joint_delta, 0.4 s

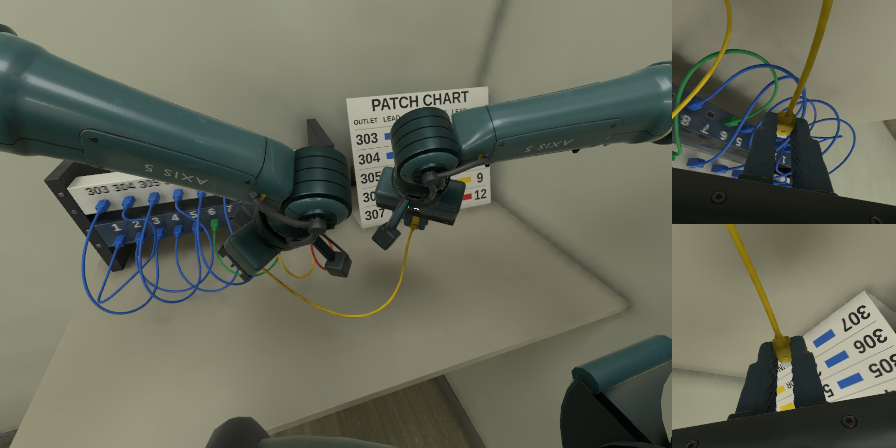R joints 123 52 -118 128 -104 90 -65, 430 -267 148, 40 -35 -85, 67 75 0, 13. L joints 122 -3 -113 103 -88 92 -41, 426 15 149, 48 43 -77, -66 75 1, 13. Torso joints 441. Base. Head -17 39. Camera 111 -25 445, 74 -23 -63, -30 -95 0

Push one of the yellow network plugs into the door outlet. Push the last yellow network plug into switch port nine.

R503514527436499414267494 L502517516459424426305494 B500500500
